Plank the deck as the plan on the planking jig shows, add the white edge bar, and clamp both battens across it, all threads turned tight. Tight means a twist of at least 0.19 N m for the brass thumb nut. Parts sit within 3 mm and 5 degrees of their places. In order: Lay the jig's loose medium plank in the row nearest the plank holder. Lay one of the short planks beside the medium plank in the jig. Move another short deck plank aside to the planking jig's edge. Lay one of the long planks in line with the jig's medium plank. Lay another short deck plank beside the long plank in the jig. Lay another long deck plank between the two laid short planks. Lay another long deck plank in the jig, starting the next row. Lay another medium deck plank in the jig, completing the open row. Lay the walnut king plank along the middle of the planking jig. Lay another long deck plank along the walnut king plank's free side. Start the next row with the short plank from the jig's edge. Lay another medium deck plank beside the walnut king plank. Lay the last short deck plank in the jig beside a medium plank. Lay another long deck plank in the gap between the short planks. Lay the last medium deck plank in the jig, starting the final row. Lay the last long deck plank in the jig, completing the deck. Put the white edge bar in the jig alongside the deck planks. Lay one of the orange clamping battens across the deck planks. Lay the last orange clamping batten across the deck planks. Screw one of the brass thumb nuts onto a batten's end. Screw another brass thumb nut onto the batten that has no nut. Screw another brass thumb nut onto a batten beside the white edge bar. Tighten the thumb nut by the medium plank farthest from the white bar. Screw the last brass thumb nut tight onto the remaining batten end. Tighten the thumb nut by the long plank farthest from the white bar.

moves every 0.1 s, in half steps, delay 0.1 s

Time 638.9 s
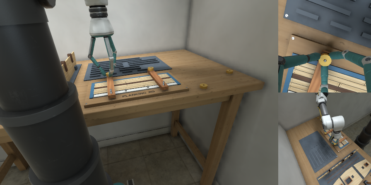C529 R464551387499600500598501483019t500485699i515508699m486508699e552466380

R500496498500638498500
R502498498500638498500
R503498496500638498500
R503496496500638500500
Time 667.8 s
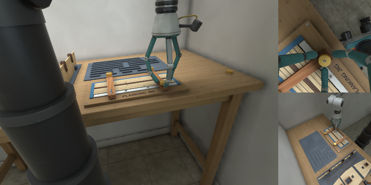C529 R517551360500600501432501427035t500477700i521512700m479512699e582467300

R498498500500360502500
R498498498500360502500
R498498498500360500500
R496498497500360500500
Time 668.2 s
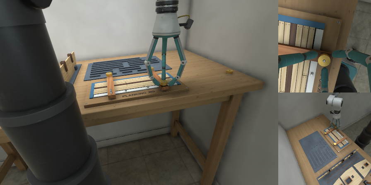C529 R517551360500600500511500401035t500477700i521512700m479512699e586460307

R496498499500360500500
R498498500500358500500
R498498498500358500500
R498498498500360500500
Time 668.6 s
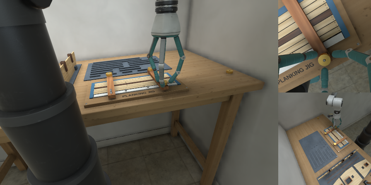C529 R517551360500600500582500443035t500477700i521512700m479512699e588456312

R498498498500360500500
R498498498500360500500
R498498498500358500500
R498498498500358500500
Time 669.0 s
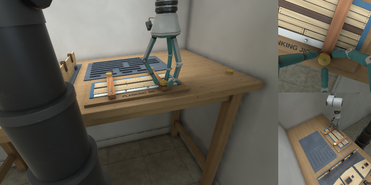C529 R517551360500600500597500525035t500477700i521512700m479512699e589453316

R498498498500360500500
R496498499500360500500
R496498499500360500500
R496498499498358500500
